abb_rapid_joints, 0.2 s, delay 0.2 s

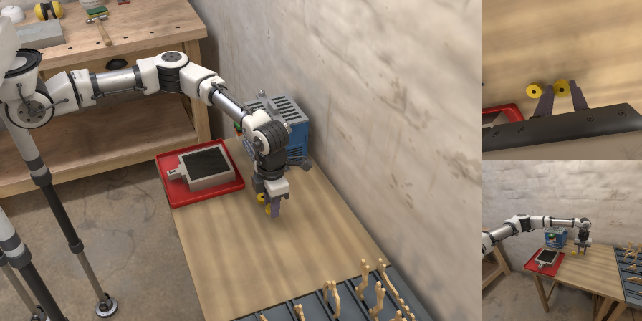R joints -20 88 94 81 -89 -86 -73, 794 -204 33, 0 0 -100, 21 -98 0, 30. Torso joints 683. Base. Camera 653 -978 865, 7 76 -65, 99 -14 -6
MoveAbsJ [-20.4,87.6,94.2,81.2,-88.5,-85.6,-72.8], vmax, fine, tool0;
g_MoveTo 30.5;
Set_torso [683.2];
Set_base [0.0,0.0,0.0];

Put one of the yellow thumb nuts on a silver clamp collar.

MoveAbsJ [-28.9,93.0,90.4,85.1,-93.1,-89.8,-96.8], vmax, fine, tool0;
g_MoveTo 19.7;
Set_torso [688.4];
